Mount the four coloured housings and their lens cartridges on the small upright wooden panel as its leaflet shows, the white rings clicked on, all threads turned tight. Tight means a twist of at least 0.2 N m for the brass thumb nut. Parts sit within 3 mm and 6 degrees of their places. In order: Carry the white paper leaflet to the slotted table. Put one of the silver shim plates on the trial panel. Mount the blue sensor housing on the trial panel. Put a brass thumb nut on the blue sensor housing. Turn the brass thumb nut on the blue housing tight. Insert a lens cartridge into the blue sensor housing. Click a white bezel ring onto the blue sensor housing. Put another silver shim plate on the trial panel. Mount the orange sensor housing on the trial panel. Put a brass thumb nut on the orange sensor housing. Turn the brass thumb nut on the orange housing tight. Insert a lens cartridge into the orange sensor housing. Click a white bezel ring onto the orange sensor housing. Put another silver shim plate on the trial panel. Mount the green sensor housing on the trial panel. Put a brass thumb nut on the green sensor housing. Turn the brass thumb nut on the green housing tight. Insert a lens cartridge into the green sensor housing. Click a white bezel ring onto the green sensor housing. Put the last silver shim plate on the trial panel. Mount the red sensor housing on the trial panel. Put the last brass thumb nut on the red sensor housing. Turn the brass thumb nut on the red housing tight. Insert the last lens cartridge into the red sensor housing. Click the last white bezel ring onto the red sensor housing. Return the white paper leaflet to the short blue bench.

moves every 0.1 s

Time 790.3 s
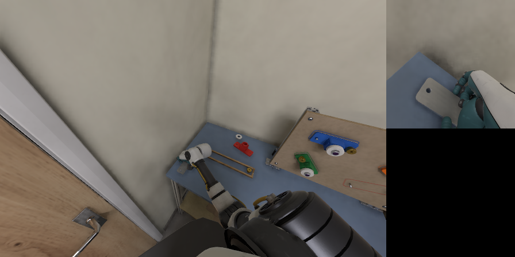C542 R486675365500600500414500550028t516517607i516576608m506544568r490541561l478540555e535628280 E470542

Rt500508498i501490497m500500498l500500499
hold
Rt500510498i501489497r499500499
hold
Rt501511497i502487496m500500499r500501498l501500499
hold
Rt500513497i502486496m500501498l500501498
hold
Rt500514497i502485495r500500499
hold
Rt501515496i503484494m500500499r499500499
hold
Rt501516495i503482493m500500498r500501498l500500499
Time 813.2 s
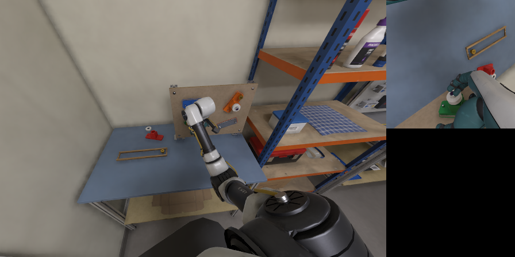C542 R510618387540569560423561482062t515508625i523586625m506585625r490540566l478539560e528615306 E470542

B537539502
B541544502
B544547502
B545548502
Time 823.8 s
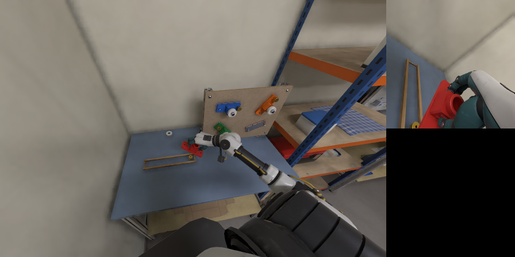C542 R500637370460587529414454520040t515519624i523574625m506574625r490542556l478541551e584606289 E470542

B491491436
B490490430
B490491429
B491491433
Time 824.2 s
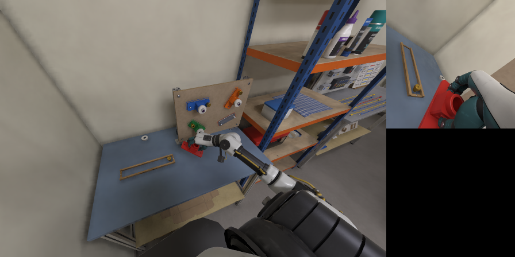C542 R499637370460587529414454520040t515519624i523574625m506574625r490542556l478541551e582606290 E470542

B492492441
B493493451
B495496466
B498498482
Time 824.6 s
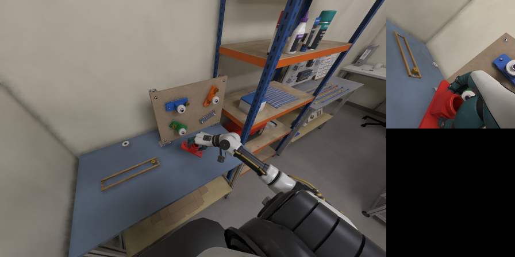C542 R499637370460587529414454520040t515519624i523574625m506574625r490542556l478541551e584606288 E470542

hold
hold
hold
hold
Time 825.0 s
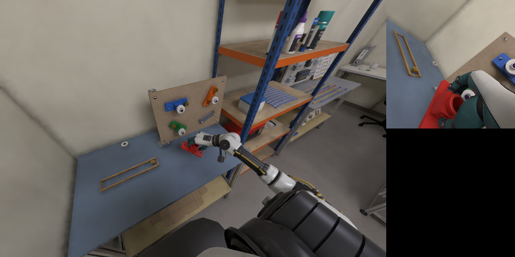C542 R500637370460587529414454520040t515519624i523574625m506574625r490542556l478541551e585606287 E470542

hold
hold
hold
hold
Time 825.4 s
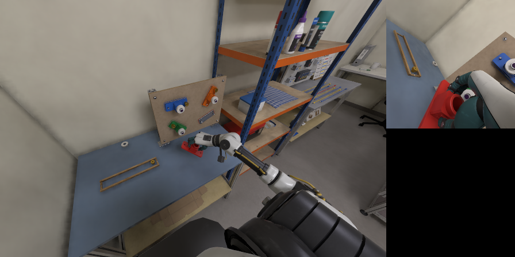C542 R500637370460587529414454520040t515519624i523574625m506574625r490542556l478541551e585606287 E470542

R510494504497505503500
R522489510494509507500
R529488515493513509500
R527489517494514510500
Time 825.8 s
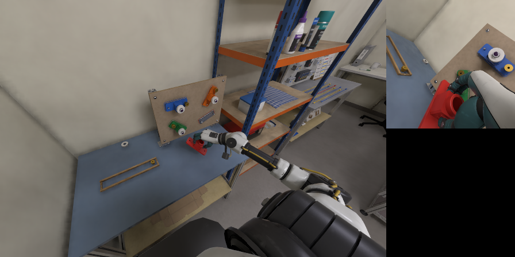C542 R508634374456585528421448534040t515519624i523574625m506574625r490542556l478541551e593596289 E470542

R523492517495514510500
R521493517495514510500
R518495517496514510500
R517496517496514510500
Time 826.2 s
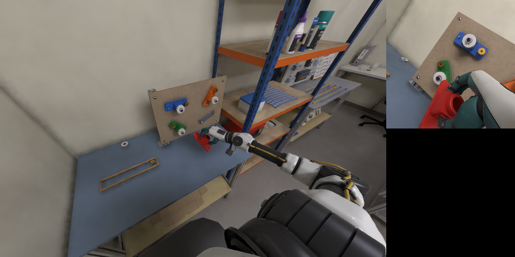C542 R516632381450581532437441551040t515519624i523574625m506574625r490542556l478541551e599586291 E470542

R515497516497513510500
R514498515497513511500
R512498514498514512500
R512498514498515513500
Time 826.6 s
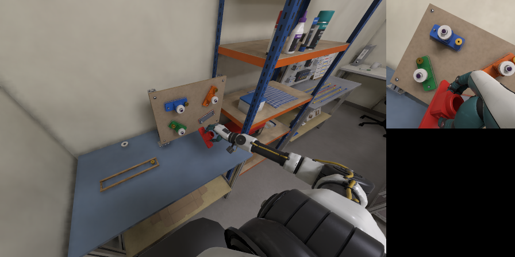C542 R522632388444574538457435563040t515519624i523574625m506574625r490542556l478541551e600585291 E470542

R511499514498515514500
R510499514499515514500
R509500513499515515500
R509500512499514515500
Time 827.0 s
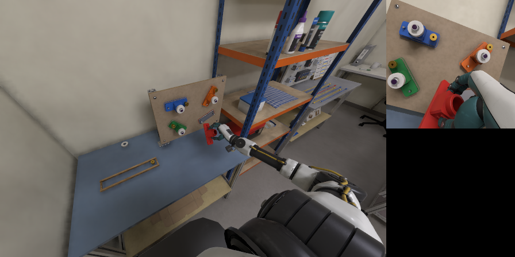C542 R527632394440563549484431571040t515519624i523574625m506574625r490542556l478541551e597591288 E470542

R508501511499514515500
R508501511499514514500
R507500511499514515500t502533490r500501500l500501500
R507501511499514515500
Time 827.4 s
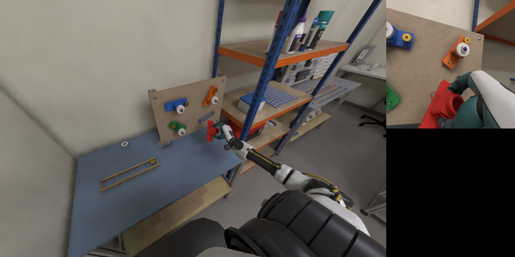C542 R531633399438552559512432572040t515519624i523574625m506574625r490543556l478542551e593598286 E470542

R507502511499514515500
R507502511499514515500
R507503511499514515500
R506503511499514515500
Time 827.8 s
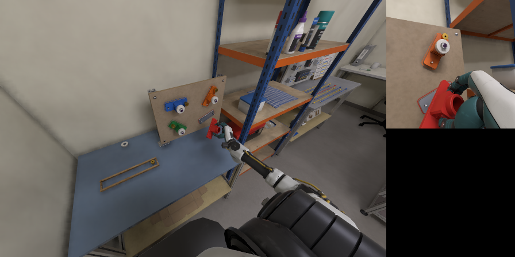C542 R534634404441540570538438568040t514519624i523574625m506574625r490543556l478542551e587605285 E470542

R505503511499514515500
R505503511499514515500
R505504510498514515500
R504505510498514515500
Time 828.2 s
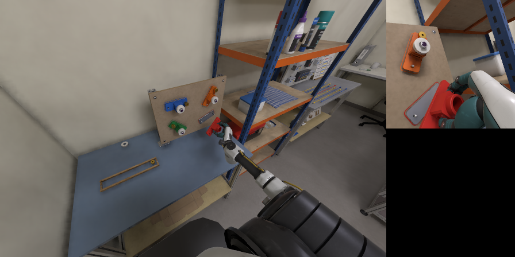C542 R537636409447530580562450560040t514519624i523574625m506574625r490543556l478542551e579611286 E470542

R503505511498514515500
R503504513499514514500
R499503517499512511500
R494503520499509508500
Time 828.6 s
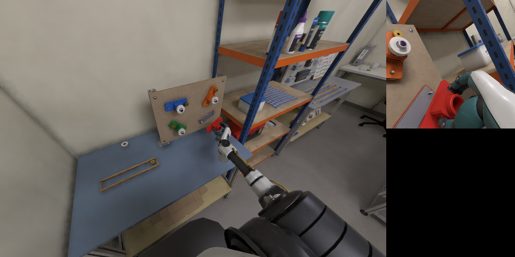C542 R538638415457523588579463548040t514519624i523574625m506574625r490543556l478542551e570616289 E470542

R493501515
R496499507
hold
hold
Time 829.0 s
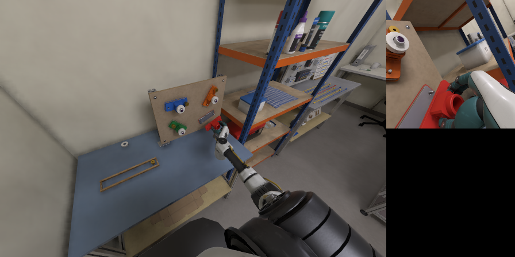C542 R537638418459522588581465546040t514519624i523574625m506574625r490543556l478542551e564617292 E470542

hold
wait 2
R499497498
Rt504533490i499484496m500481493
hold
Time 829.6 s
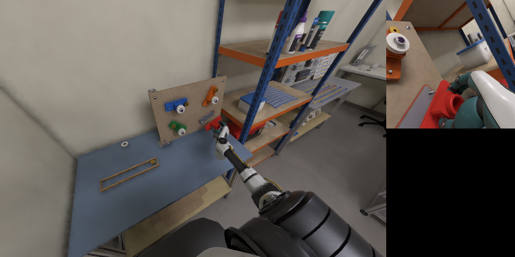C542 R537638418459522588581465547040t514519624i523574625m506574625r490543556l478542551e565617292 E470542

hold
R495499508502500503500
R490500518505500505500
R485501525507500506500
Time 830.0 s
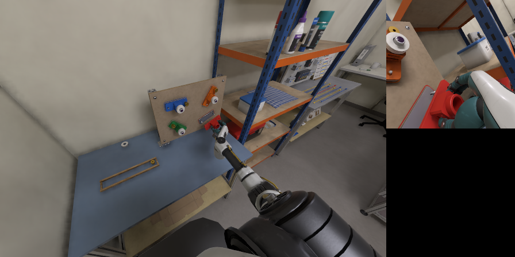C542 R535638421458519589582466546040t515519624i524574625m507574625r490543556l478542551e560617294 E470542

R485501524506500505500
R489500515504500503500
hold
hold
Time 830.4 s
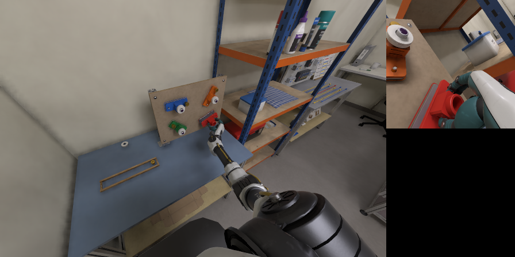C542 R531639428457511590584467544040t515519624i524574625m507574625r490543556l478542551e549617300 E470542

Rt505533490m499481493
hold
hold
hold
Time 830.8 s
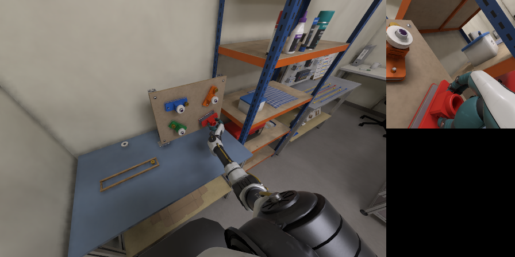C542 R531639428458511590584468544040t516519624i524574625m506574625r490543556l478542551e548617300 E470542

hold
R499497500501499499500
R499497500502498498500
R498497500
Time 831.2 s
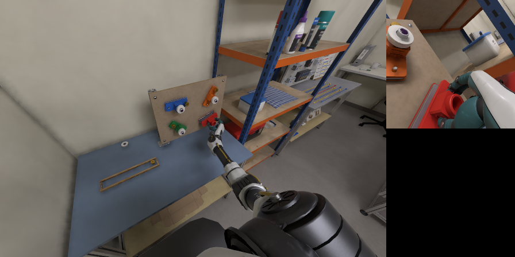C542 R531639428457511589583466545040t516519624i524574625m506574625r490543556l478542551e548617300 E470542

R499497500
R499497501
R499497501
R498497501
